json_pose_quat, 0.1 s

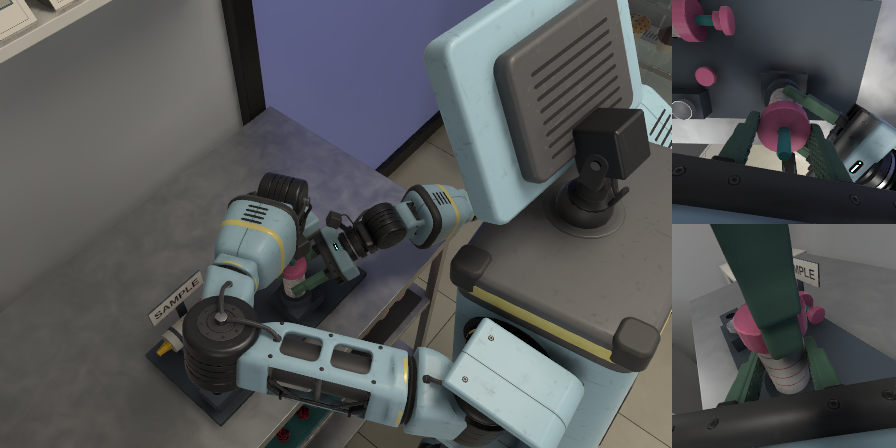R 430 114 114, 49 80 -34, 85 -52 1, 43. L 430 113 168, 0 -1 -100, -27 -96 1, 53. Base. Camera -29 592 1182, 35 -48 -80, -81 -58 -1
{"right": {"position": [0.430, 0.114, 0.114], "rotation": [0.279, -0.714, -0.404, -0.500], "gripper": 0.043}, "left": {"position": [0.430, 0.113, 0.168], "rotation": [0.006, 0.991, -0.137, 0.000], "gripper": 0.053}, "base": [0.000, 0.000, 0.000]}

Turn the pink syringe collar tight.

{"right": {"position": [0.429, 0.113, 0.114], "rotation": [0.282, -0.711, -0.409, -0.498], "gripper": 0.066}, "left": {"position": [0.429, 0.114, 0.168], "rotation": [0.006, 0.990, -0.143, 0.000], "gripper": 0.066}}
